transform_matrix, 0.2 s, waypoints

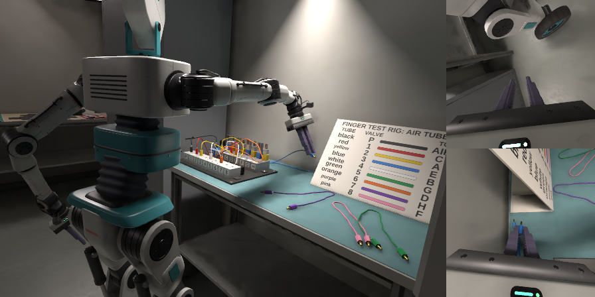R 639 -444 958, -3 -46 -89, -88 44 -20, 12. L 63 372 513, 49 -19 -85, -77 36 -52, 30. Base. Camera -566 -693 1207, 84 49 -21, 52 -86 5
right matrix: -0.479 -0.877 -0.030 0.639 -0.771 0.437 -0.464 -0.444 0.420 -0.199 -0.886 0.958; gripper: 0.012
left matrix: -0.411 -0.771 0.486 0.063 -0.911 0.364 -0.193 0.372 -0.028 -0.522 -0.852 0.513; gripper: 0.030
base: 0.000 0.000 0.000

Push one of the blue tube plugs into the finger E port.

right matrix: -0.595 -0.803 -0.024 0.640 -0.732 0.555 -0.396 -0.437 0.331 -0.218 -0.918 0.975; gripper: 0.000
left matrix: -0.411 -0.771 0.487 0.064 -0.911 0.364 -0.192 0.372 -0.029 -0.522 -0.852 0.513
